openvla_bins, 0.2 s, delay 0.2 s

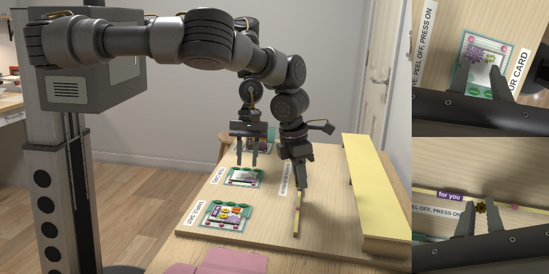R 243 114 967, 21 92 32, 12 30 -95, 18. L 120 74 1113, -6 100 -2, -98 -6 17, 33. Base. Camera 474, 0 -95 -30

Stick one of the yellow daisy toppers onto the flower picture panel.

116 119 156 128 127 128 21 158 120 150 131 118 124 76 128 128 128
